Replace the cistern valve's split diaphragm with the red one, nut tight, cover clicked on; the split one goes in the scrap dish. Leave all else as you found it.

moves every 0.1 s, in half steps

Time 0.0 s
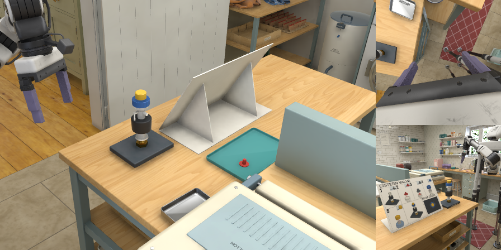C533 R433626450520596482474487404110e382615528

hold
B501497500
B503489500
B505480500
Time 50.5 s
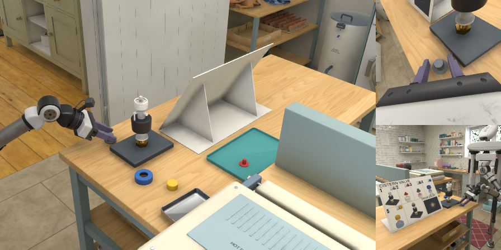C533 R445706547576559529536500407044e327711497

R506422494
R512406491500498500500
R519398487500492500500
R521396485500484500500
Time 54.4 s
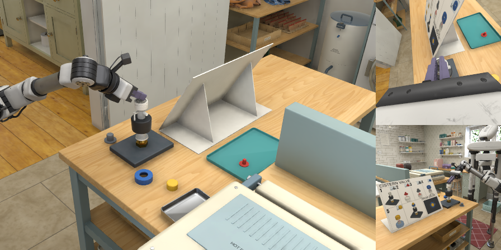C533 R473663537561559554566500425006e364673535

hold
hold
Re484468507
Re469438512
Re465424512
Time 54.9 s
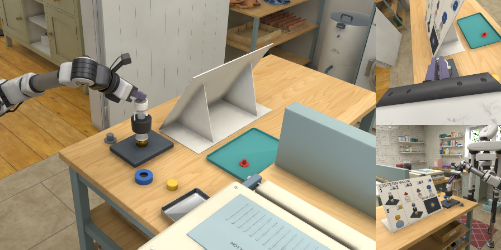C533 R473663537561558554566500425006e361666536

Re468424508
Re470420504
Re472414501
R498500500e476414495
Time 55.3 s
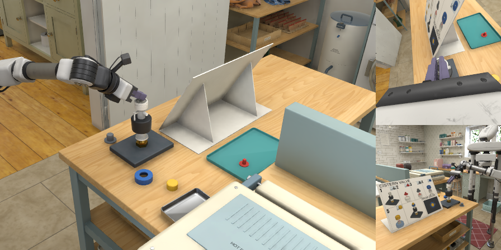C533 R473663537561558554566500425006e355649537

R498502500e478412491
Re483416487
Re489414483
Re493426484
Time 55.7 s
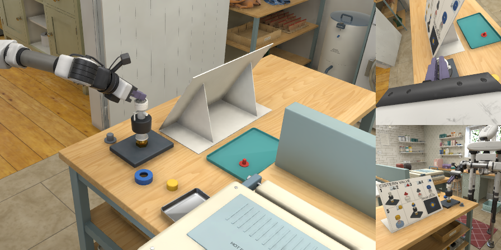C533 R473663537561558554566500425006e351630535

hold
hold
R500482500
R502466498e496478494
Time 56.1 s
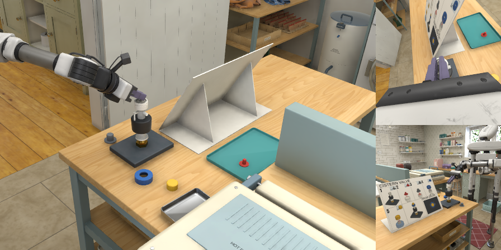C533 R473663536561558554566500425006e351625533

R509462484e512474495
R520472465500502500500e528476497
R535490442500510500500
R546504424502520500500
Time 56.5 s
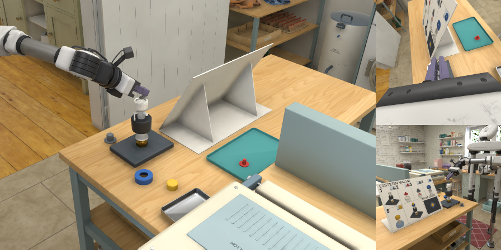C533 R477656529563559552564500423006e356620533

R548522418500528500500
R546538418500536500500
R544546422500540498500
R542550424498540498500e530532509
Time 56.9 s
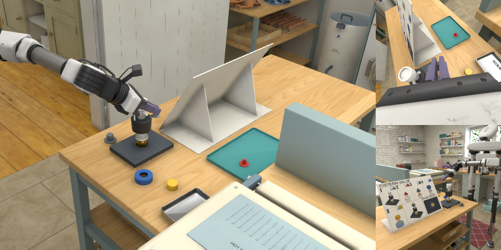C533 R487663512573558536543501410006e365625535

R540550424498538500500e532530510
R540550424500538500500e538532508
R540550426500540500500
R540550424498540500500
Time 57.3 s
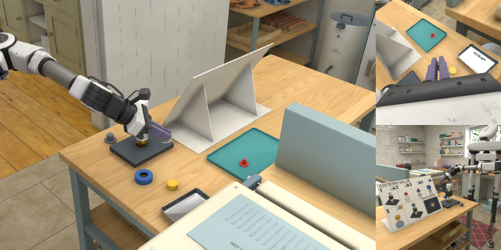C533 R496674496580558513516501401006e373632537

R538550424498538500500
R538550424500538500500
R536550424500540500500e550518497
R536550426500538500500e554510493
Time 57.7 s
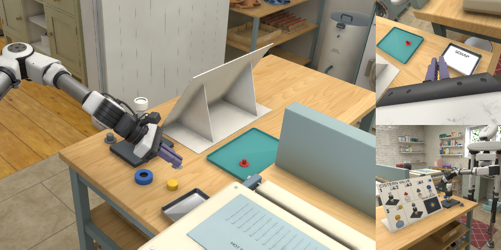C533 R504685480580558490487500401006e383638537

R536550428500532500500e559516491
R535548432498524500500e561526489
R529538445498514500500
R518526463500506500500
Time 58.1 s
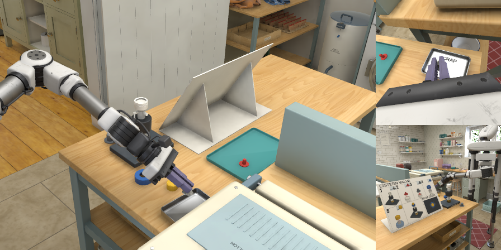C533 R512695465577558475469500405006e396643535

R509514482
hold
hold
hold
hold
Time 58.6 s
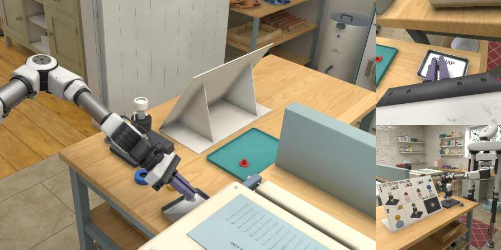C533 R513696463577558475469500405006e398645534

R500522500
R500544500
R500546500
R500536500e500524500
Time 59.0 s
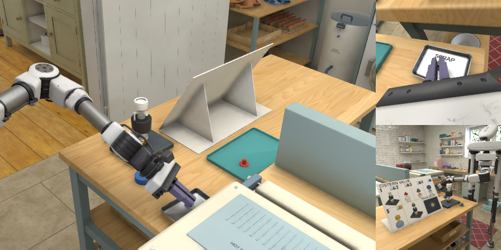C533 R513703463577558474469500405006e398652534

R500526500e500514500
R500520500
R500512500
hold
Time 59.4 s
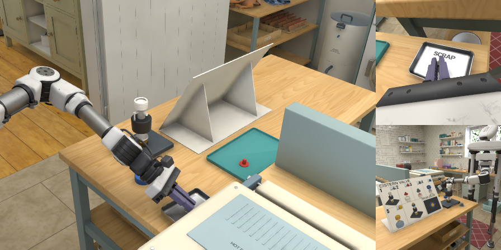C533 R513707463577558474469500405006e398655534

hold
R498504500500500502530
R500502500
hold
hold
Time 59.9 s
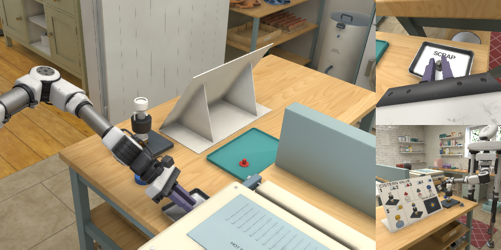C533 R513707463577558474469500405023e399654534

hold
hold
hold
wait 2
R500476500
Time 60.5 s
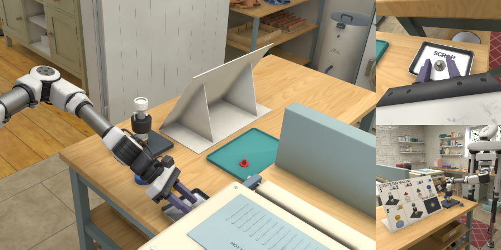C533 R513707463577559474469500405036e399654534

R502454504
R515446519
R532454538e506436496
R545472552500490500500e514458493
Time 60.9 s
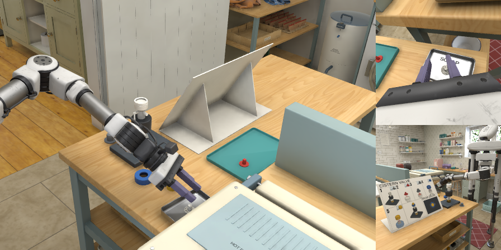C533 R516697467577559474469500405036e399644534

R551490561500480500500e514494495
R549498561500472500500e518522495
R545502558500466500500e522534493
R541500554500462500500e529534489
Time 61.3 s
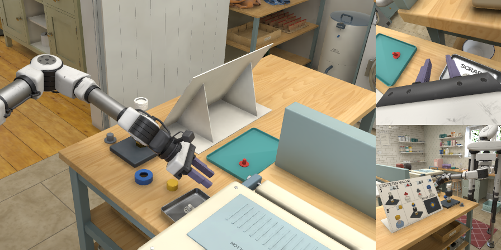C533 R526696480580559489487500401036e403645533

R539502552500462500500e531528490
R539500552502462500500
R539500554502462500500
R537500552500462500500
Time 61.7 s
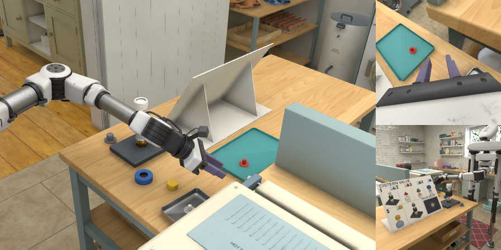C533 R535696491580559512515500401036e410650529

R537500552500462500500
R537500552502464500500e541502476
R535500552502464500500e545496472
R535500554500462500500
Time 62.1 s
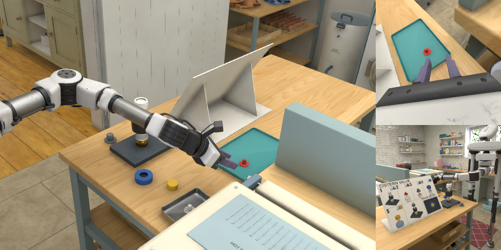C533 R542696501575559530538500407036e419652524

R535500552500462502500
R537500554500466502500
R539500554500470500500
R534500546502480500500
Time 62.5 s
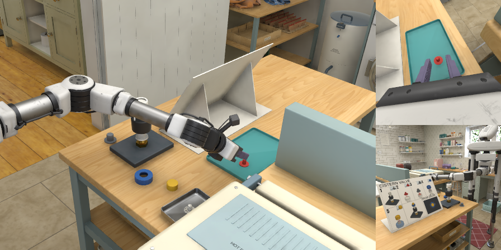C533 R551696514562560550563500422036e430653517

R526500531502490500500
R515500517
hold
hold
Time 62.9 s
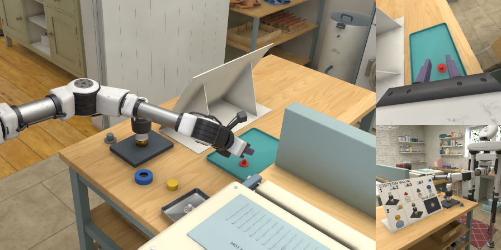C533 R554696519560560553566500425036e433653514

hold
hold
R492510494
R488520491
R498536500
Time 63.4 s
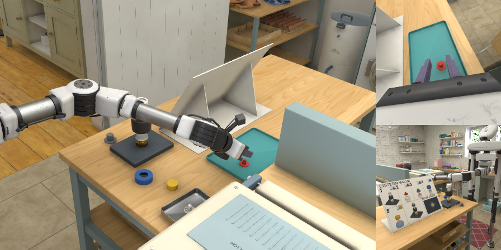C533 R553698518560560553566500425036e432654514

R512544509
R513540511
R510528506
R504514504
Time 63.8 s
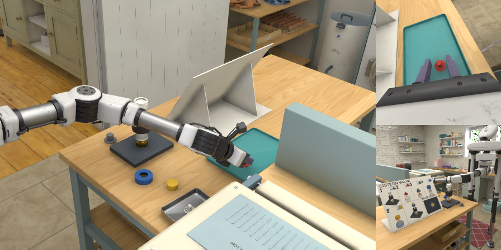C533 R555706520560560553566501425036e434658512

hold
hold
hold
R500500500500500500464
hold
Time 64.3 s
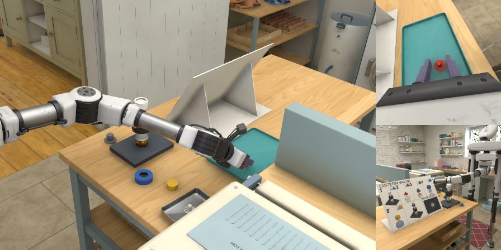C533 R555707520560560553566500425036e434659512

hold
hold
hold
hold
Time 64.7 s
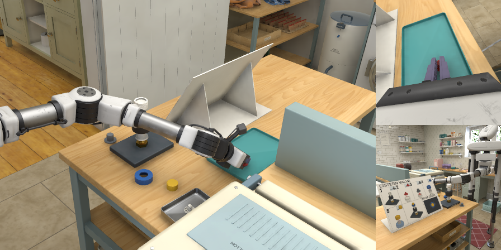C533 R555707520560560553566500425007e434659512

hold
hold
R500476500
R498450502
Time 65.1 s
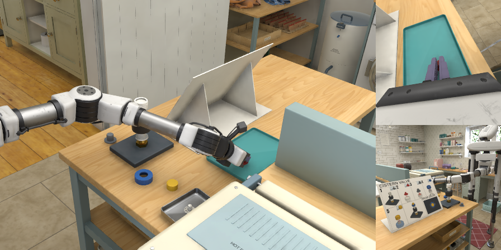C533 R555704520560560553566500425006e434658512

R480430503e483458521
R460424506e462452536
R435430509
R415440510498500500500
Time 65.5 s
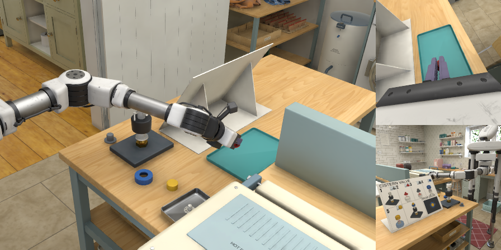C533 R545688521560560553566500425006e426649519

R405450511
R405450513
R405452513
R405452511e418464536
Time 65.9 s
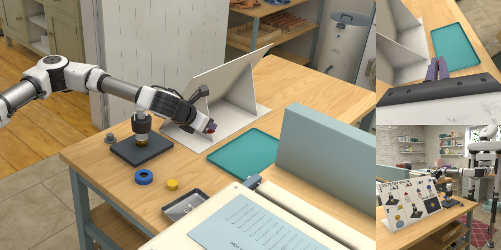C533 R525678523561560553566499425006e409643530

R405450513
R405450513
R405452511
R405450511
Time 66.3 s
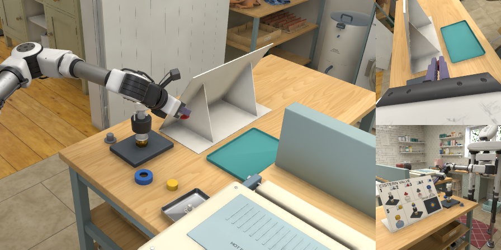C533 R504667526561560553566500425006e391637536

R405450513
R405452513
R401460513
R399468511
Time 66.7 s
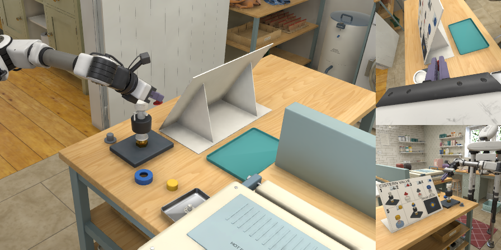C533 R484658528561560553566500425006e370633537

R403482511e396498493
R413494512e402504489
R433502511
R456504506
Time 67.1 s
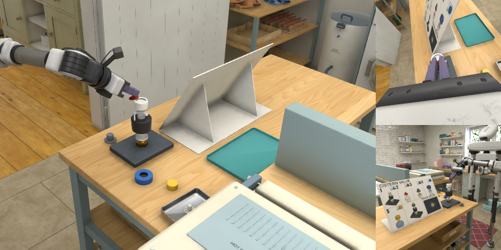C533 R467656530561560553566500425006e351633535

R478504503
hold
hold
hold
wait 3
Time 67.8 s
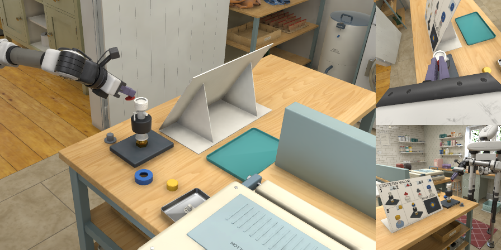C533 R465657530560560553566500425006e347634535

R513504511
R527508523
R533510528
R529512523
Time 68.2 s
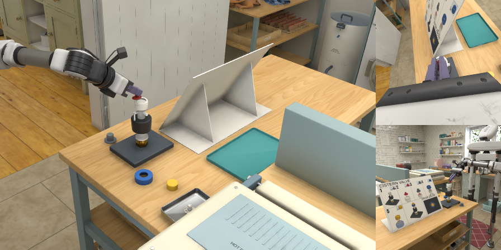C533 R471658535560560553566500425006e351635535

R519516515
R510518506
R502518502
R498516500
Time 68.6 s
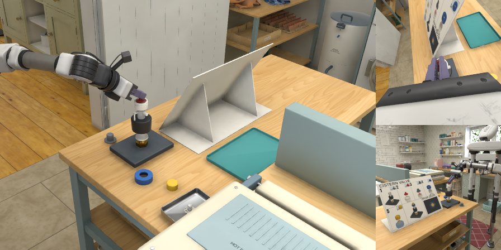C533 R473662536560560553566500425006e353637536

hold
R500504500
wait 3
R500502500
R500504500
hold
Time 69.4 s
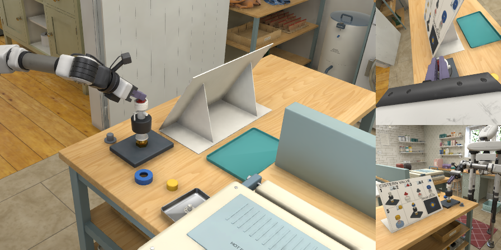C533 R473663536561560553566500425006e353638536

R500500500
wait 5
R500500500500500500538
hold
hold
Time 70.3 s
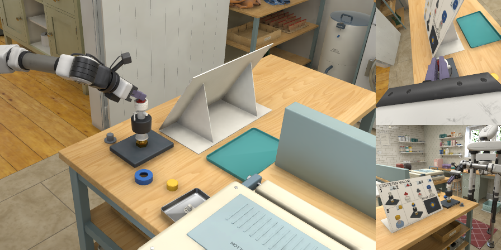C533 R473663536560560553566500425012e353638536

hold
hold
hold
hold
hold
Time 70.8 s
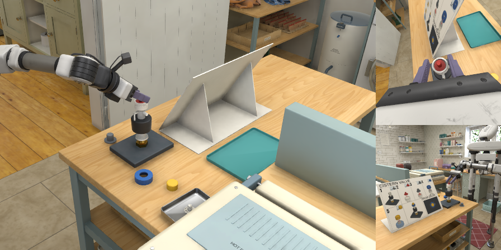C533 R473663536560560553566500425044e353638536

R496480500
R490460501
R469464510
R447486517500504500500
